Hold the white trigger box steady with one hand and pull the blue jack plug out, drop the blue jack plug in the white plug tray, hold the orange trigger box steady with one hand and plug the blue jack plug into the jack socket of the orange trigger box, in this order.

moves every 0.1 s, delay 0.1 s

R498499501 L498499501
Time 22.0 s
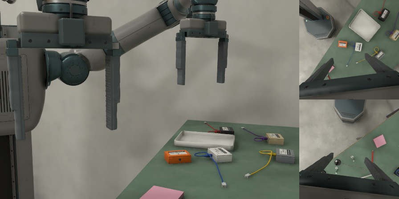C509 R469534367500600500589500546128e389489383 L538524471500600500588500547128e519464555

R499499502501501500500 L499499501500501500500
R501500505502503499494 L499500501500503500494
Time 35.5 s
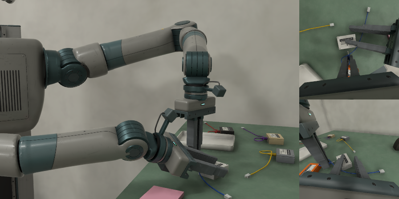C509 R547576444583538541532527409040e407554406 L534574465500600500430500429008e532488548

L524491543501492500500
L526496545501492500500
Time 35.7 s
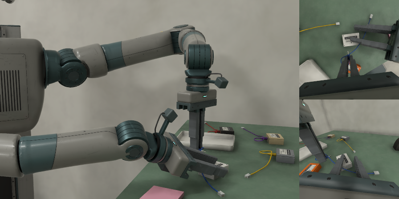C509 R547576444583538541532527409040e407554406 L537572470500600499432499426008e531498557

L526499545501492500500e494592531
L526500546501491500500e490592522
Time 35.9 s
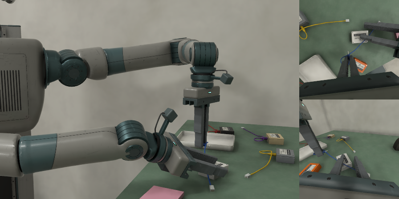C509 R547576444583538541532526409040e407554406 L541571478500600499436499423008e530515564

L528502550502490500500e486569519
L529501552503490499500e485542519
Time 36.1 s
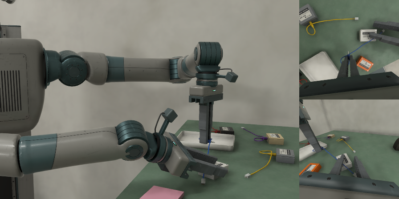C509 R547576444583538541532527409040e407554406 L546571486500600498440498420008e527530567

L529501552503490499500e484522524
L529501551502490499500e484512525
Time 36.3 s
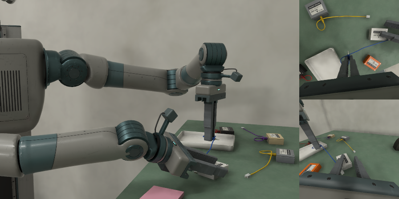C509 R547576444583538541532527409040e407554406 L551571495500600499445499416008e525536571

R498515499 L526506543501492500500e486503523
R498511499 L522515530501494500500e490499517
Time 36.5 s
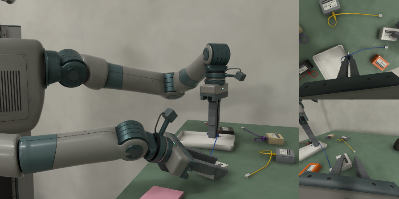C509 R547576444583538541532527409040e407554406 L556572504500600499450499413008e522537576

R497502498 L516522516e493493514
R495491498 L511524506501498499500e496493509
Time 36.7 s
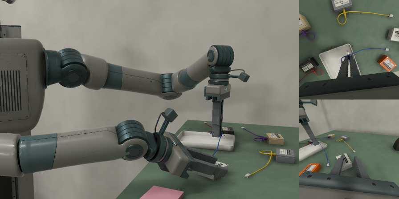C509 R547576444583539540532526409040e407553406 L560575509499600499453499412008e520537578

R490482503494499502500 L506519500e498497504
R484476513492498498500 L503512498e500499500
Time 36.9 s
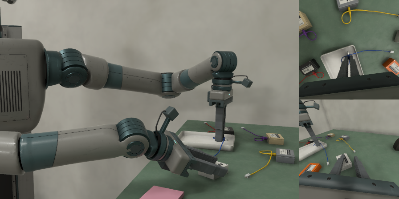C509 R546576444582541540531525409039e406550403 L562580510499600500454500411008e520536579

R477480524489497496500 L501505499500500499500
R474490532487497494500 L501503500500500499510
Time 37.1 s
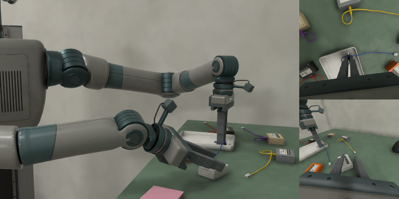C509 R544571446582542538533520408039e404548400 L563582509500600500454500411008e520536579

R473497536486496494500
R473500538485496494500
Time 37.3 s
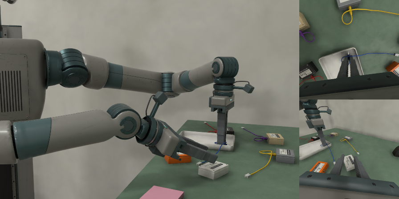C509 R539570452583542536535511407039e403548398 L563582509500600500454500411018e520536579

R472500538485496494500 L499497500
R472500538485496494500 L498494500
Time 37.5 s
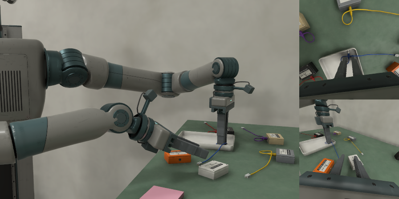C509 R534570459584542534538501407039e402551398 L563582509500600500454500411018e520536579

R472500537485496494500 L497487501
R472500537485496495500 L496479502
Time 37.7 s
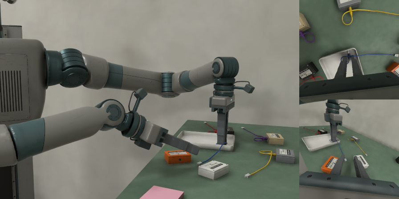C509 R529570465585542532540490409039e401554399 L563581509500600500454500411018e520535579

R473500536486496495500e503508508 L492475504
R475500534487496495500e504505508 L487476507e499498502
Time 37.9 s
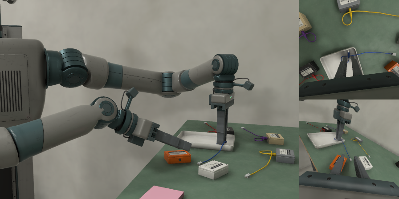C509 R525570472585542530541481411039e401556400 L563577509500600500454500411018e520535579

R480500527489497496500e505503507 L485482508e497497505
R486500519492498498500e505501506 L487488506e497496505
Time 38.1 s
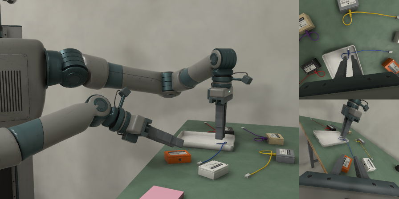C509 R520570478586542529542472414039e401556401 L560573510501600500454500411018e520535580

R491500511496499499500e504500504 L492493504e499496503
R495500506 L495496502
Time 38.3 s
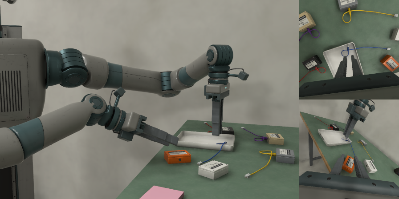C509 R518570481586542528543468416039e402557402 L558571511501600500454500411018e519535580

hold
hold
